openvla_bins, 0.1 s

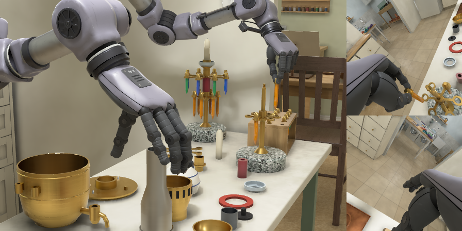R -35 60 804, -1 98 22, 88 11 -45, 96, tips 15 -12 123, 26 105 124, 5 106 125, -16 106 122, -40 102 103. L 310 -109 1595, -1 98 22, -48 -20 85, 0, tips 14 -36 124, 21 -56 125, 5 -45 62, -12 -42 56, -28 -40 51. Base. Camera 506, 1 -98 -22

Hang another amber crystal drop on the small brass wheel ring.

128 128 128 128 128 128 255 128 128 128 128 128 128 128 128 128 128 128 128 128 128 128 129 129 125 128 128 128 0 128 128 128 128 128 128 128 128 128 128 128 128 128 128 128 128 128 128
